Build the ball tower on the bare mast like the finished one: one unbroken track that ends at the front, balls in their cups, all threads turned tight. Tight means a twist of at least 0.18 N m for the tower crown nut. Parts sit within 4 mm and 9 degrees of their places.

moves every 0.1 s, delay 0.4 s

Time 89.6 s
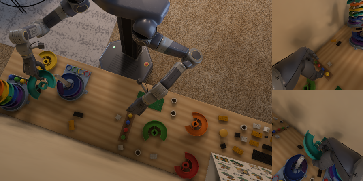C578 R370788334520598495490497401020t515523624i515571625m506546563r490543556l478542551e352800410 L491813294475596512568508573027t515483624i515424626m507457574r490460566l479461559e576790358

R516501522501500501500e492492519
R511501516t500519495e495493513
R507500511e496494511
R504500508e497495509
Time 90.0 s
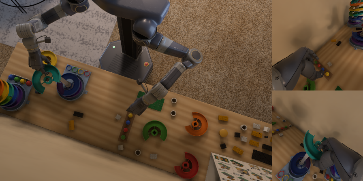C578 R376788342519598495490497401020t515523624i515571625m506546563r490543556l478542551e349798419 L491813294475596512568508573027t515483624i515424626m507457574r490460566l479461559e576790358

R503503505e499499506
R501506502
R500508501
R500510501
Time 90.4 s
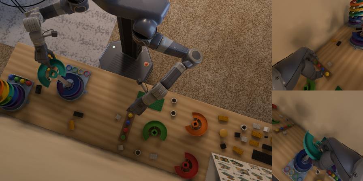C578 R382789351518598496490498401020t514523624i515571625m506546563r490543556l478542551e346795426 L491813294475596512568508573027t515483624i515424626m507457574r490460566l479461559e576790358

R500510501
R500509501
R500509501
R500509501
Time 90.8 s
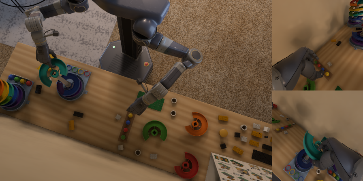C578 R383791352518598496490498401020t513523624i515571625m506546563r490543556l478542551e346796428 L491813294475596512568508573027t515483624i515424626m507457574r490460566l479461559e576790358

R500509501
R500508501t503519495
R501505502
hold
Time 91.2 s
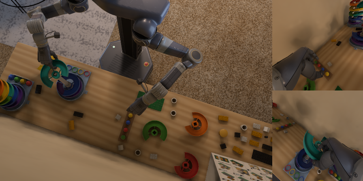C578 R383796352518598496490498401020t513523624i515571625m506546563r490543556l478542551e347800430 L491813294475596512568508573027t515483624i515424626m507457574r490460566l479461559e576790358

hold
R500499501
R500501501
R499514501
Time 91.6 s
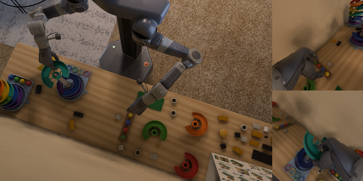C578 R383800352518598496490498401020t514523624i515571625m506546563r490543556l478542551e348803431 L491813294475596512568508573027t515483624i515424626m507457574r490460566l479461559e576790358

R499528502
R500537502499501499500e517529518
R500541501e520530520
R500543501500500500500e522530519
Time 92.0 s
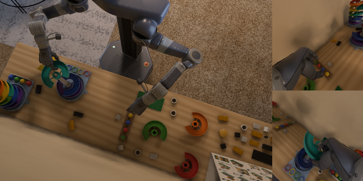C578 R383800352518598496490498401020t515523624i515571625m506546563r490543556l478542551e349803431 L491813294475596512568508573027t515483624i515424626m507457574r490460566l479461559e576790358

R500544501e525529518
R500543501e527527518
R501542502e527524517
R501538502
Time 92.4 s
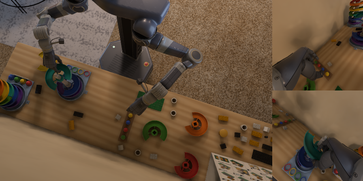C578 R383815352519598495489497401020t515523624i515571625m506546563r490543556l478542551e355815438 L491813294475596512568508573027t515483624i515424626m507457574r490460566l479461559e576790358

R500532501
R500524501
R500516501
R499508501
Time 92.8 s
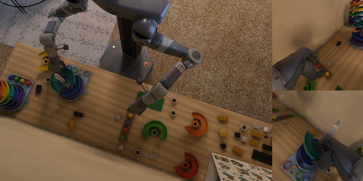C578 R383835352519598496489498401020t515523624i515571625m506546563r490543556l478542551e367827446 L491813294475596512568508573027t515483624i515424626m507457574r490460566l479461559e576790358

hold
hold
Rt501515497i502485497
R500500502t500505499i501495499
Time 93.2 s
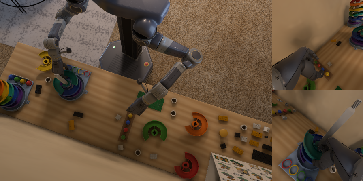C578 R383847352519598495489497401020t515523624i515571625m506546563r490543556l478542551e375833450 L491813294475596512568508573027t515483624i515424626m507457574r490460566l479461559e576790358

Rt500499500i500501500
Rt500498500i500502500
Rt500497500i500503500
Rt500496500i500503500
Rt500497500
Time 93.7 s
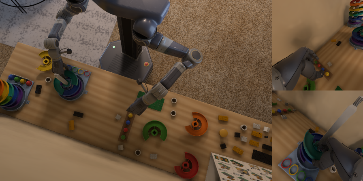C578 R383847352518598495489497401021t515523624i515572625m506546563r490543556l478542551e376833450 L491813294475596512568508573027t515483624i515424626m507457574r490460566l479461559e576790358

Rt500497500m500499504r500498504l500499503
Rm500499506
Rr500498507l501498506
Rm500500506r500500504l500499504
Rt501500500i500501500m500500505r500500504l500500503
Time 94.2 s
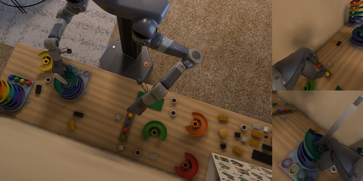C578 R383847352518598495489497401026t514519624i515575625m506546563r490543556l478542551e376833450 L491813294475596512568508573027t515483624i515424626m507457574r490460566l479461559e576790358

Rm500499505r500500502l500500502
R500498502r500500502 L500501499500499500500t500503500i499496499
R500490502r500500502 L502508490501494500500
R500482504l501500501 L504516480502488501500t500503500i500497500
